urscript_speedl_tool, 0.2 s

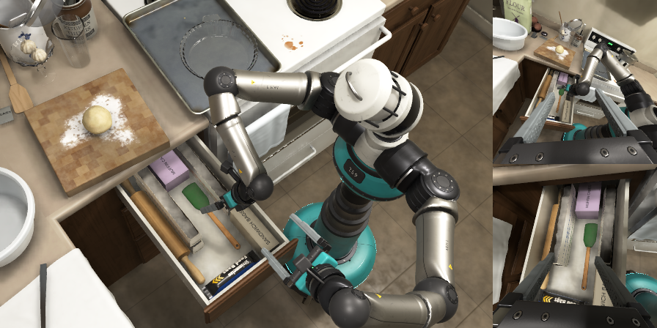R -30 1399 619, -48 85 19, 71 26 65, 80. L 112 1036 385, -44 49 75, 62 -44 65, 80. Camera 1585, 3 88 47, 100 -4 0

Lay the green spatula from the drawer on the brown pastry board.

speedl(in_tool([-0.020, 0.043, 0.019, -0.09, 0.22, -0.04]), a=5) # right
rq_move(0) # right
speedl(in_tool([0.000, 0.000, 0.000, 0.00, 0.00, 0.00]), a=5) # left
rq_move(0) # left
